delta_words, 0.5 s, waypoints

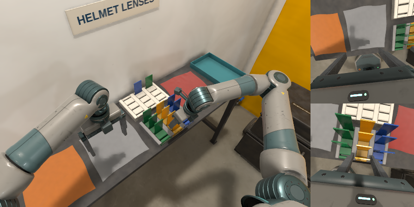R 112 743 522, -22 94 26, 77 0 64, 64. L -170 641 356, 0 100 0, 77 0 64, 128. Base. Camera 829, 1 76 65, 100 -1 0

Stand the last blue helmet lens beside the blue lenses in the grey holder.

R left 1 up 9 near 1 L right 0 B500500500
